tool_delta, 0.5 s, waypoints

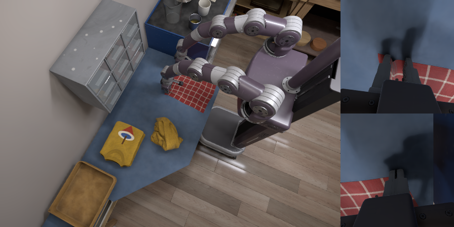R 74 1183 776, -1 100 0, 42 0 91, 2. L -15 1183 585, 0 100 0, 41 0 91, 25. Base. Camera 1957, 0 94 33, 100 0 0

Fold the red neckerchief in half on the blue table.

R500500501500500500498 L500506502500500500482 B500500500
